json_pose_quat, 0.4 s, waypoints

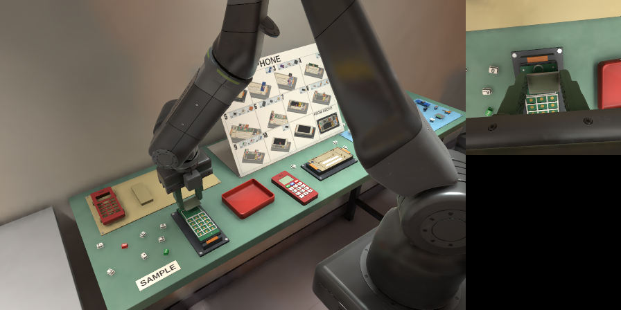R 465 245 59, 13 -4 -99, 2 -100 5, 39. Base. Camera -87 442 594, 70 -41 -58, -53 -85 -4
{"arm": {"position": [0.465, 0.245, 0.059], "rotation": [0.023, 0.998, 0.011, 0.064], "gripper": 0.039}, "base": [0.000, 0.000, 0.000]}

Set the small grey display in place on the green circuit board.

{"arm": {"position": [0.456, 0.249, 0.048], "rotation": [0.024, 0.998, 0.012, 0.065], "gripper": 0.035}}
